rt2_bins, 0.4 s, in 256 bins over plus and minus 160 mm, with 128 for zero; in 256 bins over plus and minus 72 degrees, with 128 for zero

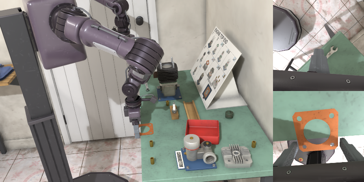R 257 -224 8, 0 0 -100, -40 -92 0, 91. L 425 251 151, 0 0 -100, 97 25 0, 0. Base. Camera -99 -1223 755, 31 83 -47, 91 -41 -11

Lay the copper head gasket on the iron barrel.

0 128 128 126 128 128 128 137 128 128 128 128 128 128 254 128 128 128
